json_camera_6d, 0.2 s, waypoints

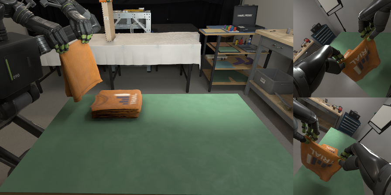R -341 -198 710, 22 74 64, 97 -9 -22, 0, tips 19 44 122, 20 60 126, 4 57 125, -12 52 122, -27 54 110. L -307 -269 829, 9 94 34, -83 -12 55, 1, tips 16 -44 121, 21 -60 125, 3 -60 126, -12 -55 122, -28 -55 109. Base. Camera 510, -2 -86 -51
{"right": {"position": [-0.341, -0.198, 0.710], "rotation": [0.104, -0.665, 0.740, 0.971, -0.094, -0.221], "gripper": 0.000, "thumb": [0.019, 0.044, 0.122], "index": [0.020, 0.060, 0.126], "middle": [0.004, 0.057, 0.125], "ring": [-0.012, 0.052, 0.122], "little": [-0.027, 0.054, 0.110]}, "left": {"position": [-0.307, -0.269, 0.829], "rotation": [-0.553, 0.331, -0.764, -0.828, -0.117, 0.548], "gripper": 0.001, "thumb": [0.016, -0.044, 0.121], "index": [0.021, -0.060, 0.125], "middle": [0.003, -0.060, 0.126], "ring": [-0.012, -0.055, 0.122], "little": [-0.028, -0.055, 0.109]}, "base": [0.000, 0.000, 0.000]}

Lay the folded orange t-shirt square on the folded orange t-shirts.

{"right": {"position": [-0.341, -0.198, 0.710], "rotation": [0.105, -0.658, 0.745, 0.971, -0.094, -0.220], "gripper": 0.000, "thumb": [0.018, 0.063, 0.112], "index": [0.020, 0.043, 0.119], "middle": [0.004, 0.051, 0.122], "ring": [-0.012, 0.053, 0.122], "little": [-0.027, 0.054, 0.110]}, "left": {"position": [-0.306, -0.269, 0.830], "rotation": [-0.552, 0.330, -0.765, -0.828, -0.116, 0.548], "gripper": 0.000, "thumb": [0.018, -0.062, 0.112], "index": [0.020, -0.045, 0.119], "middle": [0.004, -0.051, 0.122], "ring": [-0.013, -0.054, 0.122], "little": [-0.027, -0.055, 0.109]}, "base": [0.007, -0.031, 0.075]}
